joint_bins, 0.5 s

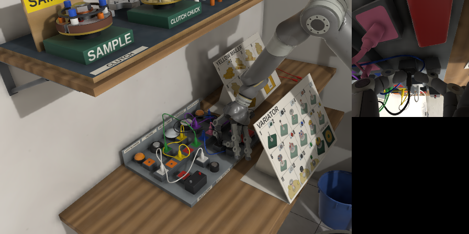R joints -14 37 -32 117 -86 -55 -25, 617 8 911, 33 42 -85, -80 60 -2, 14, tips 0 -20 158, 30 124 157, 0 18 160, -30 125 157. Torso joints 770. Base. Camera 293 1013 1739, 38 -74 -55, -91 -41 -8

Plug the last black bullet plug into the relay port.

125 122 125 126 120 127 139 25 128 128 128 128 128 128 128 128 128 128 128 128 128 128 128 128
